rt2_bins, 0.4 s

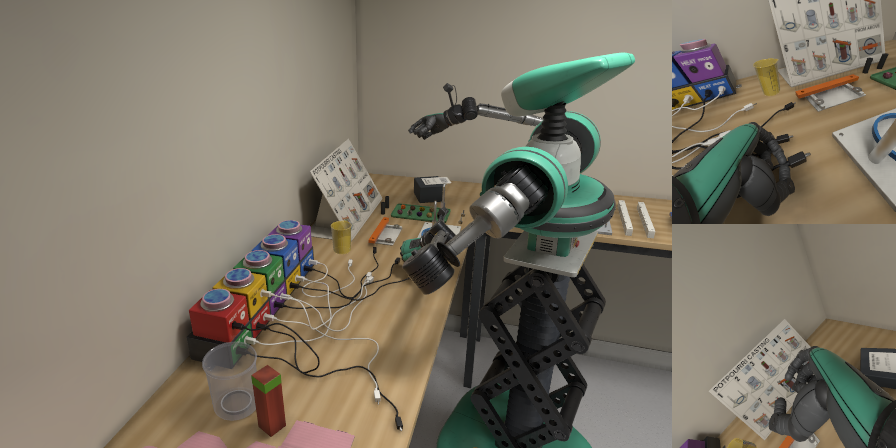R 552 -243 361, 51 72 -47, 76 -63 -17, 16, tips 17 25 107, 17 69 108, 7 44 74, -10 40 66, -21 39 60. L 379 46 26, 10 -45 -89, -97 -23 1, 0, tips 18 -37 106, 19 -53 107, 6 -44 64, -9 -40 58, -21 -41 52. Base. Camera -290 1421 895, 53 -73 -43, -82 -57 -4

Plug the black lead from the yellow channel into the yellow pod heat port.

0 128 128 128 128 128 128 212 128 128 128 128 128 128 128 128 128 128 128 128 128 128 128 157 179 166 121 134 175 255 128 128 129 128 128 129 128 127 127 127 127 127 128 127 126 128 128 128
